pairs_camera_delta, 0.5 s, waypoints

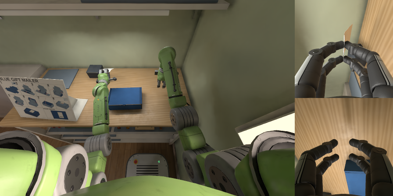R 98 -105 714, 0 42 91, -9 91 -42, 23, tips 18 -20 147, 18 19 146, -18 19 147, -18 -19 146. L -332 -207 783, -18 -69 71, 4 71 70, 0, tips 19 6 146, 18 -6 146, -18 -7 146, -18 5 146. Base. Head 0 55. Camera 1532, 0 -57 -82

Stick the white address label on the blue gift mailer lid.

R: position x=+0 y=+0 z=+0 index index_x=+0 index_y=+0 index_z=+0 middle middle_x=+0 middle_y=+0 middle_z=+0 ring ring_x=+0 ring_y=-1 ring_z=+0 | L: position x=+131 y=+105 z=-83 rotation rx=-15.3 ry=+2.0 rz=-2.4 thumb thumb_x=+0 thumb_y=-7 thumb_z=-3 index index_x=+0 index_y=+11 index_z=-5 middle middle_x=+0 middle_y=+11 middle_z=-5 ring ring_x=+0 ring_y=-12 ring_z=-5 | base forward=+0 left=+0 turn_left=+0.0
